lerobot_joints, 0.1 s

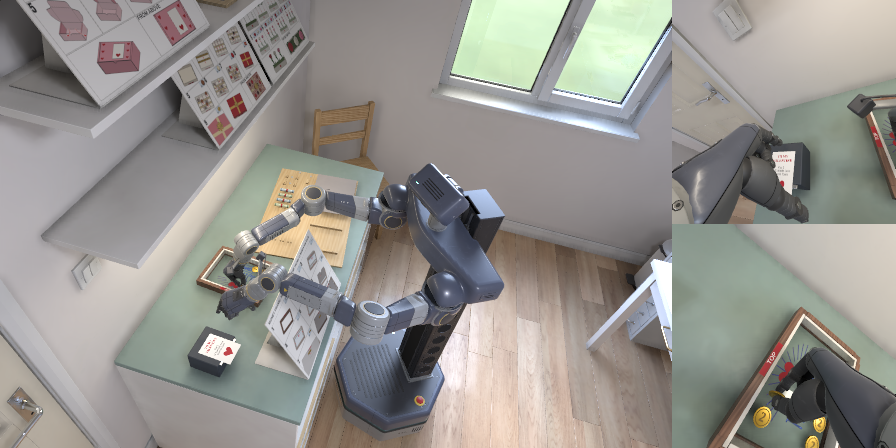R joints 17 90 -99 41 84 -76 61, 660 -180 32, -31 21 -93, 76 -53 -37, 0, tips 16 35 125, 17 52 126, 6 45 62, -10 43 55, -22 41 51. L joints 13 111 -105 54 98 -55 41, 691 43 202, 1 -14 -99, -100 8 -2, 64, tips 15 7 125, 15 -101 125, 6 -44 74, -9 -40 66, -21 -40 60. Torso joints 480. Base. Camera 694 877 1422, -24 -67 -70, -96 25 9
{"right_j1.pos": 16.8, "right_j2.pos": 90.1, "right_j3.pos": -99.5, "right_j4.pos": 41.5, "right_j5.pos": 83.8, "right_j6.pos": -76.2, "right_j7.pos": 61.2, "right_grip.pos": 0, "right_thumb_x.pos": 16.3, "right_thumb_y.pos": 34.8, "right_thumb_z.pos": 124.9, "right_index_x.pos": 17.2, "right_index_y.pos": 52.4, "right_index_z.pos": 126.0, "right_middle_x.pos": 6.5, "right_middle_y.pos": 45.1, "right_middle_z.pos": 62.4, "right_ring_x.pos": -9.9, "right_ring_y.pos": 43.2, "right_ring_z.pos": 55.5, "right_little_x.pos": -21.8, "right_little_y.pos": 41.5, "right_little_z.pos": 50.5, "left_j1.pos": 13.3, "left_j2.pos": 110.7, "left_j3.pos": -105.5, "left_j4.pos": 53.6, "left_j5.pos": 98.2, "left_j6.pos": -55.2, "left_j7.pos": 41.2, "left_grip.pos": 67, "left_thumb_x.pos": 15.0, "left_thumb_y.pos": 6.9, "left_thumb_z.pos": 124.6, "left_index_x.pos": 15.2, "left_index_y.pos": -100.7, "left_index_z.pos": 125.3, "left_middle_x.pos": 6.3, "left_middle_y.pos": -43.6, "left_middle_z.pos": 74.3, "left_ring_x.pos": -9.5, "left_ring_y.pos": -40.3, "left_ring_z.pos": 66.5, "left_little_x.pos": -21.2, "left_little_y.pos": -39.5, "left_little_z.pos": 59.6, "t1.pos": 479.7, "forward.pos": 0.0, "left.pos": 0.0, "turn_left.pos": 0.0}

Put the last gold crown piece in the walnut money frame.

{"right_j1.pos": 16.8, "right_j2.pos": 90.2, "right_j3.pos": -99.5, "right_j4.pos": 41.5, "right_j5.pos": 83.8, "right_j6.pos": -76.2, "right_j7.pos": 61.2, "right_grip.pos": 4, "right_thumb_x.pos": 15.7, "right_thumb_y.pos": 33.3, "right_thumb_z.pos": 124.4, "right_index_x.pos": 16.3, "right_index_y.pos": 58.7, "right_index_z.pos": 125.9, "right_middle_x.pos": 6.5, "right_middle_y.pos": 43.6, "right_middle_z.pos": 68.4, "right_ring_x.pos": -9.9, "right_ring_y.pos": 41.2, "right_ring_z.pos": 59.5, "right_little_x.pos": -21.8, "right_little_y.pos": 40.5, "right_little_z.pos": 53.5, "left_j1.pos": 13.3, "left_j2.pos": 110.7, "left_j3.pos": -105.5, "left_j4.pos": 53.6, "left_j5.pos": 98.2, "left_j6.pos": -55.2, "left_j7.pos": 41.2, "left_grip.pos": 66, "left_thumb_x.pos": 15.7, "left_thumb_y.pos": 6.9, "left_thumb_z.pos": 124.3, "left_index_x.pos": 15.2, "left_index_y.pos": -100.7, "left_index_z.pos": 125.5, "left_middle_x.pos": 6.3, "left_middle_y.pos": -43.7, "left_middle_z.pos": 74.6, "left_ring_x.pos": -9.5, "left_ring_y.pos": -40.3, "left_ring_z.pos": 66.5, "left_little_x.pos": -21.1, "left_little_y.pos": -39.6, "left_little_z.pos": 59.7, "t1.pos": 479.7, "forward.pos": 0.0, "left.pos": -0.1, "turn_left.pos": 0.0}
